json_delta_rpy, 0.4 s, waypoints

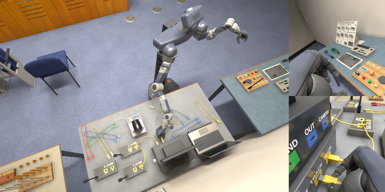R 517 -675 41, 57 -22 -79, -34 -94 2, 4, tips 15 32 125, 16 56 126, 7 45 63, -10 43 56, -22 42 51. L 411 469 429, 47 3 -88, -60 -72 -34, 17, tips 15 -24 124, 15 -69 125, 6 -44 74, -10 -40 66, -22 -39 59. Base. Camera 571 -947 1477, -32 29 -90, 67 74 0

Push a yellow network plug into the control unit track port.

{"right": {"position": {"x": 3.6, "y": -1.2, "z": 1.2}, "rotation": {"roll": 0.0, "pitch": -0.7, "yaw": 0.0}, "grip": 0.00, "thumb": {"thumb_x": 2.3, "thumb_y": 24.3, "thumb_z": -8.7}, "index": {"index_x": 4.5, "index_y": -23.3, "index_z": -10.0}, "middle": {"middle_x": 0.0, "middle_y": 0.1, "middle_z": 0.3}, "ring": {"ring_x": -0.1, "ring_y": 0.3, "ring_z": -0.2}, "little": {"little_x": 0.4, "little_y": 0.0, "little_z": 0.0}}, "left": {"position": {"x": 0.0, "y": 0.7, "z": -0.3}, "grip": 0.17, "thumb": {"thumb_x": 0.3, "thumb_y": -0.8, "thumb_z": 0.0}, "index": {"index_x": -0.2, "index_y": -0.1, "index_z": 0.0}, "middle": {"middle_x": -0.1, "middle_y": 0.0, "middle_z": 0.1}, "ring": {"ring_x": 0.0, "ring_y": -0.1, "ring_z": -0.1}, "little": {"little_x": 0.2, "little_y": 0.0, "little_z": 0.0}}, "base": {"forward": 0.2, "left": 0.6, "turn_left": 0.0}}
